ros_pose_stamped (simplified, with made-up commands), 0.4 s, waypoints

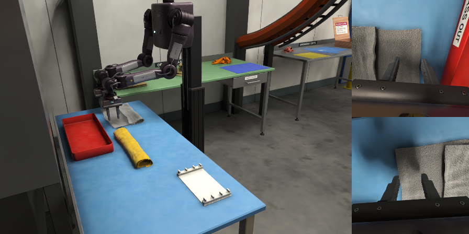R 509 -112 50, -1 0 -100, -100 3 1, 44. L 515 128 50, -1 0 -100, 100 -3 -1, 44. Base. Camera 860 1661 677, -41 -83 -39, -89 46 -3
right_pose: {position: {x: 0.5085, y: -0.1123, z: 0.0501}, orientation: {x: 0.696, y: -0.718, z: -0.003, w: 0.003}}
right_gripper: {position: 0.0437}
left_pose: {position: {x: 0.5151, y: 0.1281, z: 0.0496}, orientation: {x: -0.718, y: -0.696, z: 0.003, w: 0.005}}
left_gripper: {position: 0.0439}
base: {forward: 0.0000, left: 0.0000, turn_left: 0.000}

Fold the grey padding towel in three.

right_pose: {position: {x: 0.5182, y: -0.1121, z: 0.0180}, orientation: {x: 0.696, y: -0.718, z: -0.001, w: 0.001}}
left_pose: {position: {x: 0.5203, y: 0.1280, z: 0.0175}, orientation: {x: -0.718, y: -0.696, z: 0.002, w: 0.002}}
base: {forward: 0.0000, left: 0.0001, turn_left: 0.000}
